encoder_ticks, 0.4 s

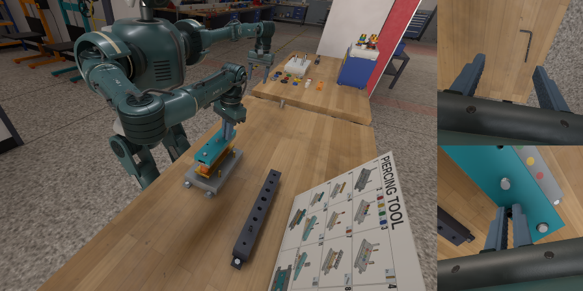R joints 87 28 -86 111 89 -94 18, 388 -60 138, 0 0 -100, -91 42 0, 8. L joints 106 82 -92 124 -80 101 -46, 338 346 206, 0 1 -100, -100 -1 0, 65. Torso joints 424. Base. Camera 626 -613 549, -35 72 -61, 88 47 6
3042,2363,1072,3314,3060,982,2258,8,3257,2979,1003,3464,1137,3196,1526,65,424,0,0,2048

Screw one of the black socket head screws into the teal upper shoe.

3032,2363,1076,3314,3050,980,2862,0,3254,2979,1002,3464,1134,3193,1526,65,426,0,0,2048
